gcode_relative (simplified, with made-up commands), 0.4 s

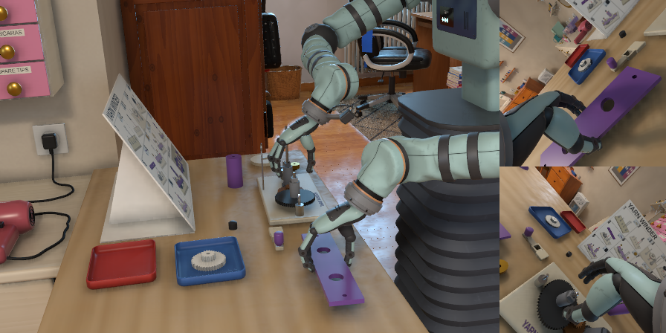R 441 44 95, 0 0 -100, 100 3 0, 52, tips 12 7 104, 20 72 105, 5 72 105. L 436 336 31, 0 0 -100, -100 2 0, 48, tips 13 -10 105, 20 -70 105, 6 -71 105. Base. Camera 646 1211 529, -9 -94 -34, -99 11 -6

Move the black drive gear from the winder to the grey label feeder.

T1 G91 G1 X0.0 Y0.0 Z0.0 A0.0 B0.0 C0.0 S52.3
T2 G91 G1 X0.0 Y1.7 Z-16.9 A0.0 B0.0 C0.0 S33.3
